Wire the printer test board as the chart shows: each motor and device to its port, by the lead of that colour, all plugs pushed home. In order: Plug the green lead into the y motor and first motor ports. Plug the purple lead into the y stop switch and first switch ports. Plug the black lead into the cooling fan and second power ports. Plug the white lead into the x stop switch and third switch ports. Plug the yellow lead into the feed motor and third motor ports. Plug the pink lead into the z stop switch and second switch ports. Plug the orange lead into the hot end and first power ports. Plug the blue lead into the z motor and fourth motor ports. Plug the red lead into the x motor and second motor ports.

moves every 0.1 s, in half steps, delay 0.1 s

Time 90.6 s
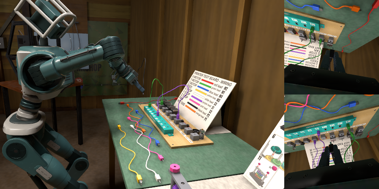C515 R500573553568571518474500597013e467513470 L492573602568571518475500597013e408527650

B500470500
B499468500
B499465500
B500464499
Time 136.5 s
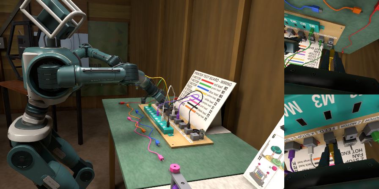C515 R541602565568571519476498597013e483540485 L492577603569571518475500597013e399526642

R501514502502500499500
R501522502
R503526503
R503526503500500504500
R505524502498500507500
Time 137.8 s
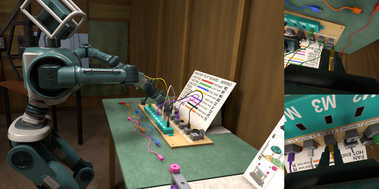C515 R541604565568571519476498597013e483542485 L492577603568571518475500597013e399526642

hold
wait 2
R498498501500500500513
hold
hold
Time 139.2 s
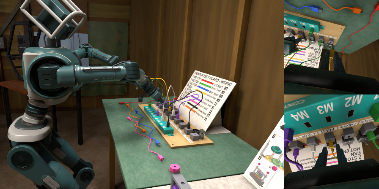C515 R535597563568570519476497597026e484538483 L492577603568571518475500597013e399526642

R420426482
R408432480501500502500
R400442474e497450475
R403452467e494450479 L500500496
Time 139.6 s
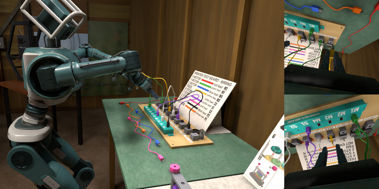C515 R518583559568570520475497597026e485526476 L492577603569571518475500597013e399526642

R420458454e496456467 L505500479
R451462433e500464444 L512500454500502500500
R490464407e502470411 L524502422
R519466388498500501500e500476382 L531508398
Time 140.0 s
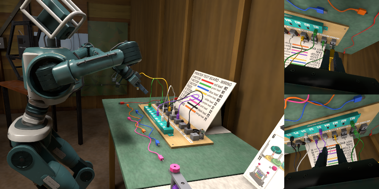C515 R504574548568570520475497597026e484517468 L494577596569571517475500597013e403525641

R535472375e492486368 L534518382
R539484373e482496365 L536528381497500499500
R539494378498500501500 L537538385
R535500390 L540544403497502499500e593520423
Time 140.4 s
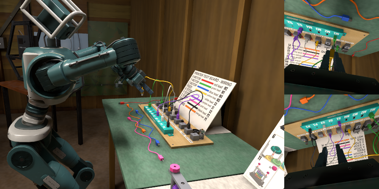C515 R511569522568570519475498597026e483513442 L501581573569571517475501597013e427521629

R526504417 L547546433e568522437
R516504447 L555546464
R508502477 L555544492
R504500494 L548536507
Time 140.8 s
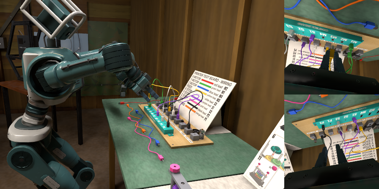C515 R516569507568571519475498597026e477517423 L512591560569571516476501597013e442526616

L532526511
L518516508
hold
hold
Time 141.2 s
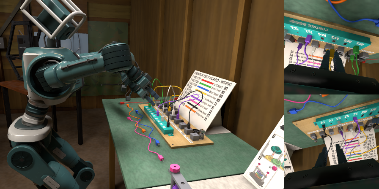C515 R516569507568571519475499597026e477517422 L518596562569570516476502597013e445530614

hold
hold
hold
hold
L500508500
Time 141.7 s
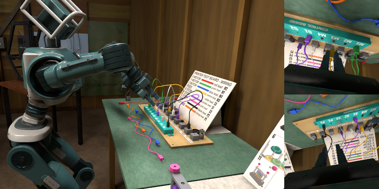C515 R516569507568571519475499597026e477517422 L518596562569570516476502597013e445531614

L503514501500498500500
L503520501
L502520499500498500500e507506491
L500520500
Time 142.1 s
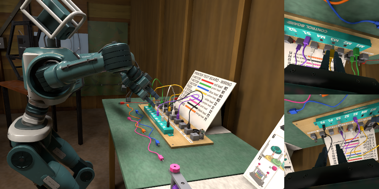C515 R516569507568571519475499597026e477517422 L518598562569570516475502597013e445532613

L500516500
L500514500
L500510500
hold
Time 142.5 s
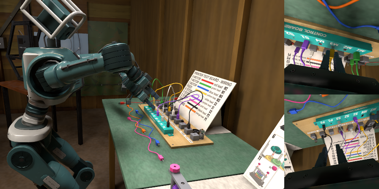C515 R516569507568571519475499597026e477517422 L518601562569570517475502597013e446534612

hold
hold
hold
hold
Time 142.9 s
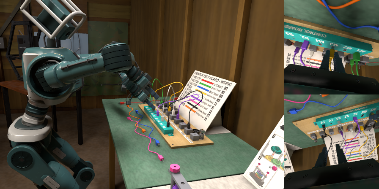C515 R516569507568570519475499597026e477517422 L518601562569570517475502597013e446534612

hold
hold
hold
L500514500500500500500
L501522502502500499500
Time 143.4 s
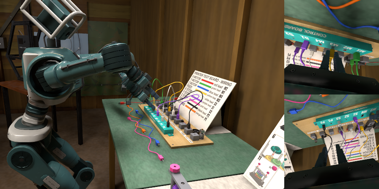C515 R516569507568570519475499597026e477517422 L518601562569570517475502597013e446534612

L503524501
L503524503500500504500
L505524502497500508500
L505520502497500510500
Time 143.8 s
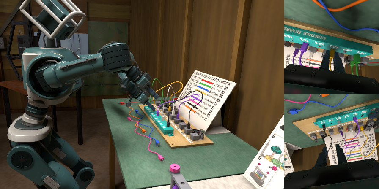C515 R516569507569570519475499597026e477517422 L518604562570570517475501597013e446535612

L503516503497500510500
L503514503
L501508502501500502500
L498500501502500495500
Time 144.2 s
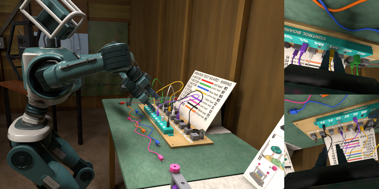C515 R516569507569570519475499597026e477517422 L518604562567572517475501597013e446535612

L496498501
L498498501499500498500
hold
hold
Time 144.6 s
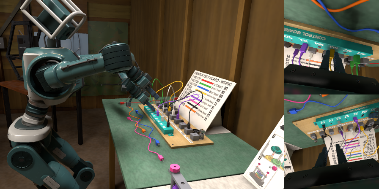C515 R516569507568571519475499597026e477517422 L518604562569570517475501597013e446535612

hold
hold
hold
hold
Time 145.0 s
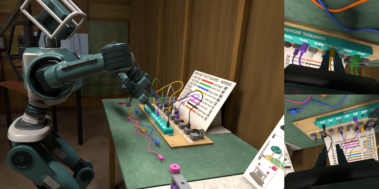C515 R516569507568571519475499597026e477517422 L518604562569570517475502597013e446535612

hold
R501498480500500500518 L498498501500500500513
R505496457
R510494421 L497496499
R515494394498500501500e435520405 L495494498
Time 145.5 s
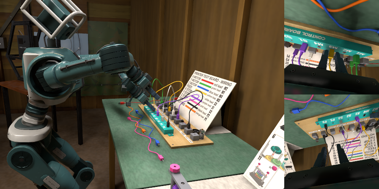C515 R517569503568571519475499597035e475518418 L518603562569570517475502597025e446535612

R517498373e416532393 L485482495e498482501
R518502369e403546394 L474466493
R518512364 L461448489
R519518366 L452436486496496501518
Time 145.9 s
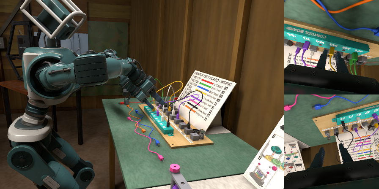C515 R521568478568571518475499597044e459525397 L515600561569570517475502597026e445532613

R519524371 L452442480488488507500
R515524385 L458458474477480513500
R514520409 L467480465463470521500e502494495
R509516439 L475496456454462526500e509506490
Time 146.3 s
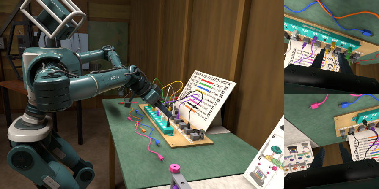C515 R525572452569571518475499597044e439537384 L505588557565574516468509594044e443527615

R504510471498500501500 L481510450450456530500e513518489
L482514443448456531500
L484516437445456530500
R501498502 L486518435445456530500
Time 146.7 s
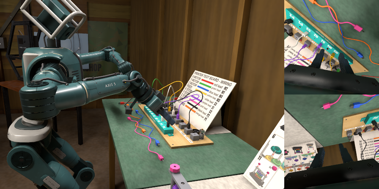C515 R526575443568571518475500597044e433541382 L501589547545589503438529573044e445530613

L489522432447456529500
L492524428447456529500
L497526426447456529500e505550492
L502528426445456530500e503556490
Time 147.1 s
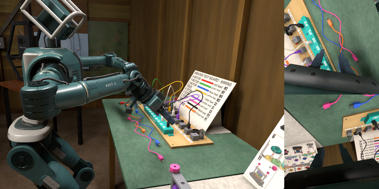C515 R526574443568571517475500597044e434541382 L498593532529593478413535535044e448540611

L506530427447456529500e499562492
L509534428447456529500e498570488
L512532431448458527500e496568484
L516532440452462525500
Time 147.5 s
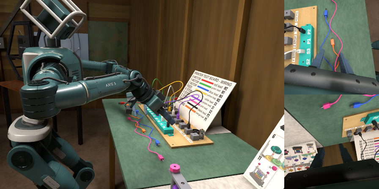C515 R526574443568571517475500597044e434540382 L499600517521585451402521494044e448552608

L515524456464472518500
L510518470475480512500
L505508485487490505500
L503502497496496501500
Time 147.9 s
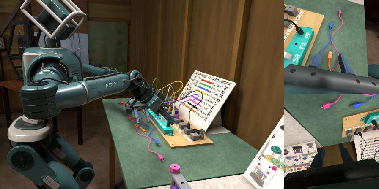C515 R526574443568571517475500597044e434540382 L502605507522572434405501469044e447564605

L500500500
hold
L498502501500500500478
L500510500
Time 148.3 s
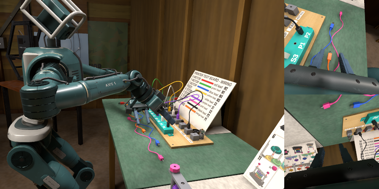C515 R526574443568571517475500597044e434540382 L502605506523571433405500468044e447564604

L500520500
L502530499
L502536499499500498500
L500534500
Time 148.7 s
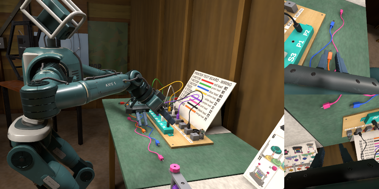C515 R526574443568571517475500597044e434540382 L502609506523571433405500467022e446566604

L498526501
L500516500
L500510500
L500504500
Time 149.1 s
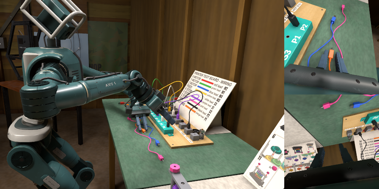C515 R526574443568571517475500597044e434540382 L502615506523570433405500467022e445570603

L500504500
hold
hold
L500504500501500502478
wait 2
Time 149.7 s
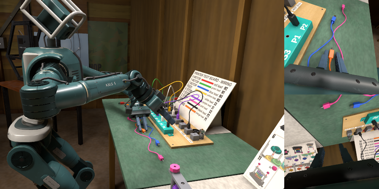C515 R526574443568571517475500597044e434540382 L503615507523570433406500467017e445570603

hold
hold
hold
hold
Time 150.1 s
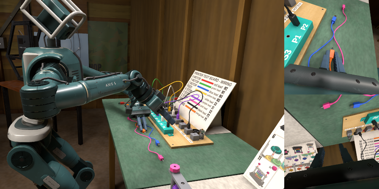C515 R526574443568571517475500597044e434540382 L503615507523570433406500467013e445570603

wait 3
L497492499
L494482500502504499500
L487470501500512500500
L478468500500522500500
L470474501500530500500e502486506
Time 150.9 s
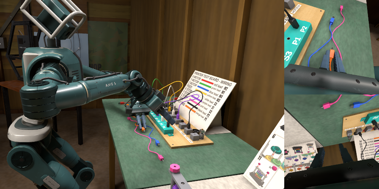C515 R526574443568571517475500597044e434540382 L501612507521571432404500471013e445568604

L464482501500534500500
L460492503500536500500
L460498501500538500500
L460500501500538500500
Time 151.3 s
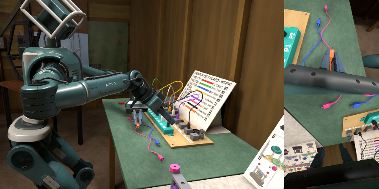C515 R526574443568571517475500597044e434540382 L494608507505571430400501494013e445567605

L460504503501538502500
L463512504501536502500
L467520502500532500500
L475528501500522500500
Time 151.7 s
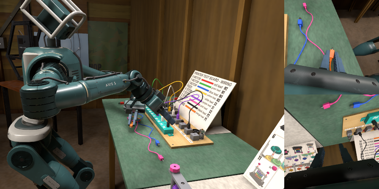C515 R526574443568571517475500597044e434540382 L486609507485571431402500521013e446568603

L485530501500512500500
L494524500
L500514500500502500500
L502506499
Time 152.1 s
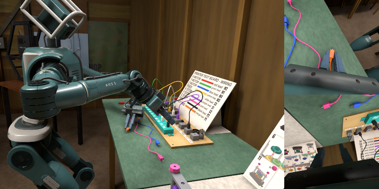C515 R526574443568571517475500597044e434540382 L482614507478571433405500531013e445571601

hold
hold
L500500500500500500515
hold
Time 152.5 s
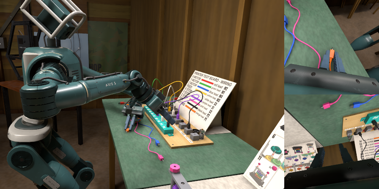C515 R526574443568571517475500597044e434540382 L482615507478571433405500532013e445572600

hold
hold
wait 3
L500494500
L500484500500500500516
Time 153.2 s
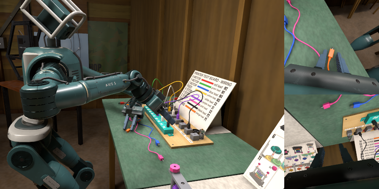C515 R526574443568571517475500597044e434540382 L482615507477571433405500532028e445572600

L500470500
L500464500
L500466500
L500474500e507480506
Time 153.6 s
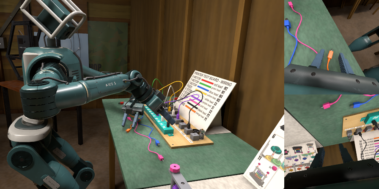C515 R526574443568571517475500597044e434540382 L482610507478571433405500532044e446570601

L500484500e504486505
hold
hold
hold
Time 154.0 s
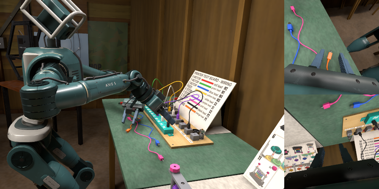C515 R526574443568571517475500597044e434540382 L482606507478571433405500532044e447567602

R497504503493494503500 L491498504500510500500
R492508507482486509500 L482496509499524498500
R484514513469474519500 L470492516501544497500
R478520515456464525500 L458490525500560496500
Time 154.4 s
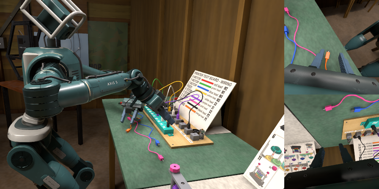C515 R525575444564575516469507595044e435539382 L480605509471571436409501542044e447567601

R475526514449456528500 L455488533500570496500
R476528509445454530500e558462529 L456490541500576496500
R476530505446454532500e561460535 L462492547500578496500
R478532500444454532500e559460537 L469494553500578496500
